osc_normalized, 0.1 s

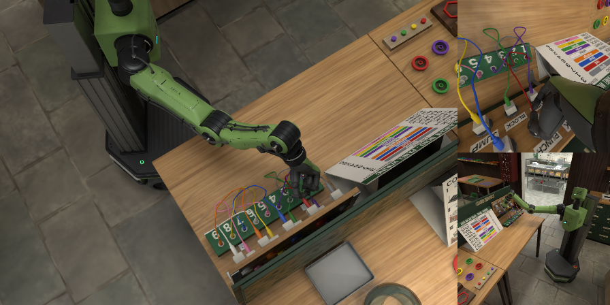R 557 -640 1042, -4 -86 -50, 65 36 -67, 0, tips 17 36 107, 19 54 109, 7 45 63, -10 43 56. Base. Camera 401 -1052 2512, -3 36 -93, 100 -6 -6

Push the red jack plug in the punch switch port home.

[0.008, -0.017, -0.005, 0.012, -0.012, -0.003, 0.85, 0.001, -0.011, -0.001, -0.005, 0.031, -0.002, 0.000, -0.007, 0.012, 0.000, -0.004, 0.011, 0.000, 0.000, 0.000]
